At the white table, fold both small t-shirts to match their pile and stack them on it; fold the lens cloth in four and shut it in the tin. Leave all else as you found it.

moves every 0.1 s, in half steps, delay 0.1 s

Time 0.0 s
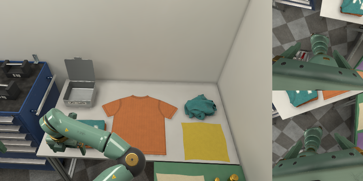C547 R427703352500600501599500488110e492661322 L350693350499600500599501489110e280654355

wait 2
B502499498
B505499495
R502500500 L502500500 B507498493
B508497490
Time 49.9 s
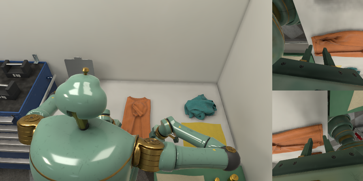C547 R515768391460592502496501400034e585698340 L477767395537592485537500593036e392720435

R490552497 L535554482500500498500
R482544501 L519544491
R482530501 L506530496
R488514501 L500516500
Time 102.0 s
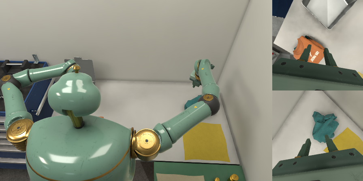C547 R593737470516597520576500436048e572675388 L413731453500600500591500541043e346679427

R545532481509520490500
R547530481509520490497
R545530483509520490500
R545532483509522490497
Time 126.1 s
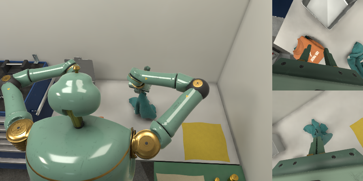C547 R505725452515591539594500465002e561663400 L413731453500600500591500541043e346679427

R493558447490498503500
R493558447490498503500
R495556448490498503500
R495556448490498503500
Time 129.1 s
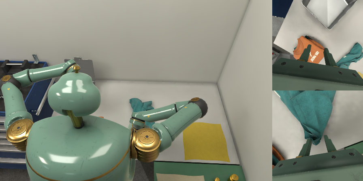C547 R500772408503599510596500471044e565690398 L413731453500600500591500541043e346679427

R498456498
R500446500
R500460500
hold
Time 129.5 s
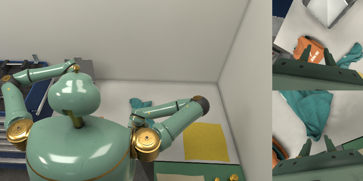C547 R500762408503599510596501471044e567684397 L413731453500600500591500541043e346679427

hold
R500500500
hold
hold
R505488514496502500500
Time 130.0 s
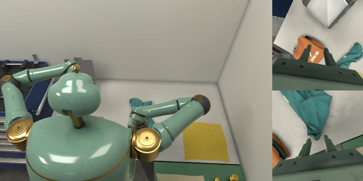C547 R500762408503599510596500471044e567684397 L413731453500600500591500541043e346679427

R512474533492506502500
R517464547490510503500
R519462551490510503500
R521462555490512503500
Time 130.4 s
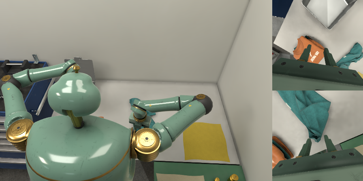C547 R503756416501600504594500467044e569679394 L413731453500600500591500541043e346679427

R523466557490512503500
R524468562490512503500
R526472562492514504500
R526474562494514504500
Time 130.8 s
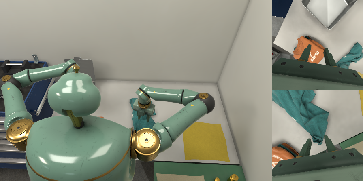C547 R508749429499600496591500458044e568676394 L413731453500600500591500541043e346679427

R528476562494514504500
R525480556494514502500
R519484545496512502500
R510492527
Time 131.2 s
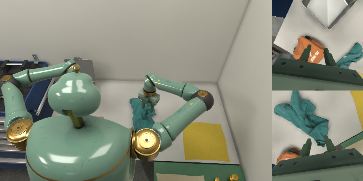C547 R513744441495599491586499449044e566674397 L413731453500600500591500541043e346679427

hold
hold
hold
hold
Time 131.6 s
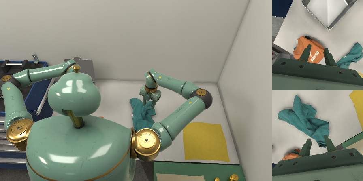C547 R514744443495599491585500448044e566674397 L413731453500600500591500541043e346679427

hold
R502500498
hold
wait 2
R498500498500508500500
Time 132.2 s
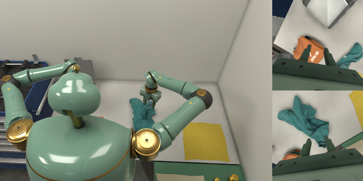C547 R515744443495599491585500448044e566674397 L413731453500600500591500541043e346679427

R494500496500516500497
R490500493500524500500
R486502491500530498500
R487502489500534498500
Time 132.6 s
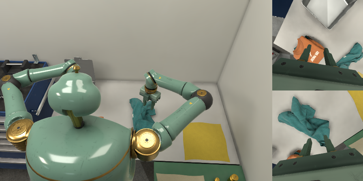C547 R513744442494599492577499436041e567675397 L413731453500600500591500541043e346679427

R487502489500534500497
R487504489502534500500
R486506491502534500500
R486506491500536500500
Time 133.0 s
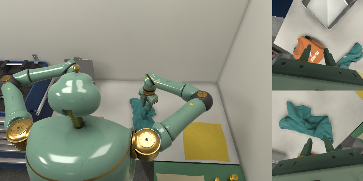C547 R510745440493600494558500419038e567677396 L413731453500600500591500541043e346679427

R486508491500536500496
R488510491500534500500
R489510489500534500500
R487512489500534500500
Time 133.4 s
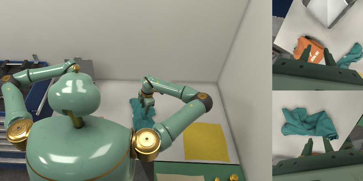C547 R507747439491600496534499406034e568680396 L413731453500600500591500541043e346679427

R486512491500534498496
R486516491500534498500
R486520491502534500500
R487528489502534500500
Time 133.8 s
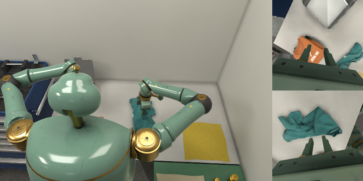C547 R504750437492600499509499400030e567683396 L413731453500600500591500541043e346679427

R488538491500534500500
R492556494500522500500
R496566496500510500497
R498556498500502500497
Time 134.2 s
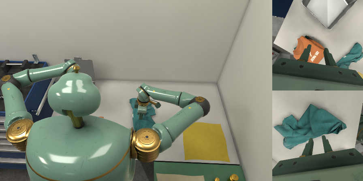C547 R502761435492600500489499401030e566690397 L413731453500600500591500541043e346679427

R500540500
R500520500
hold
hold
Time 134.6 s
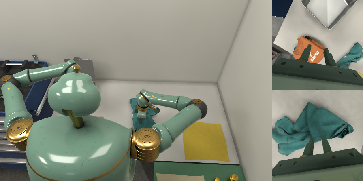C547 R502768435492600500489500401027e565693398 L413731453500600500591500541043e346679427

hold
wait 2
R502510496
R502520494
R504526494
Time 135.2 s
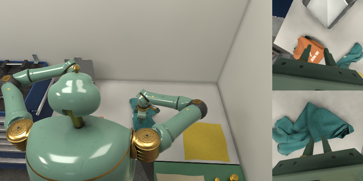C547 R503770435492600500489500401027e565694397 L413731453500600500591500541043e346679427

R504524496
R502524496
R502522496
R502514496
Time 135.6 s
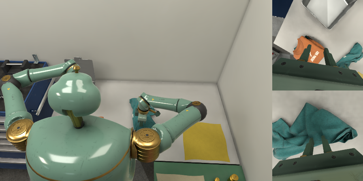C547 R503775434492600500489500401027e565696397 L413731453500600500591500541043e346679427

hold
hold
hold
R500500500
R500502500
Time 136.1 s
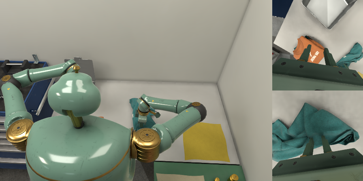C547 R504777434492600501489500401027e565697397 L413731453500600500591500541043e346679427

hold
hold
R500500498
R500502498
hold
